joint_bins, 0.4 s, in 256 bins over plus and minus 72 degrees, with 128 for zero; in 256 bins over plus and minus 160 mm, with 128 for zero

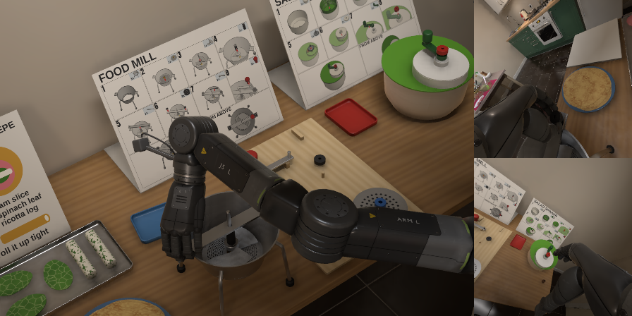R joints 138 14 -70 82 -91 111 -112, 437 -10 442, 0 0 -100, 100 0 0, 96, tips 15 -12 123, 21 106 124, 4 106 125, -13 107 122, -28 104 102. L joints 136 65 -131 51 71 -112 113, 387 712 186, 0 0 -100, 77 -63 0, 21, tips 15 -29 125, 21 -66 125, 4 -64 125, -13 -60 122, -27 -62 110. Torso joints 196. Base. Camera -566 945 1350, 67 -26 -70, -41 -91 -6

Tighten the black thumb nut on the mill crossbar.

128 128 128 128 128 128 128 255 128 128 128 128 128 128 128 128 128 128 128 128 128 128 128 143 159 143 171 98 147 69 16 128 128 128 128 128 128 128 128 128 128 128 128 128 128 128 128 128 128 128
